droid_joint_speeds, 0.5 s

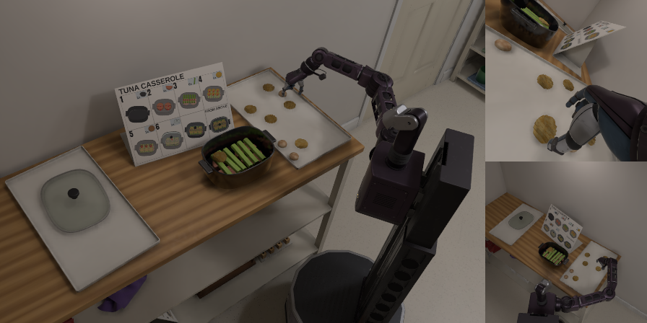R joints 89 78 -81 74 111 -67 -41, 497 -441 71, 1 1 -100, 83 55 2, 41, tips 12 3 104, 13 77 105, 5 37 62, -8 34 56, -18 33 50. Torso joints 564. Base. Camera 209 1154 1398, 19 -64 -74, -93 -35 6

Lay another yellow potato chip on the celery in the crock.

[-0.21, 0.00, -0.04, 0.02, 0.05, 0.23, -0.10, 0.48, 0.000, 0.000, 0.000, 0.000, 0.000, 0.000, 0.000, 0.000, 0.000, 0.000, 0.000, 0.000, 0.000, 0.000, 0.000, 0.000, 0.000, 0.000, 0.000]
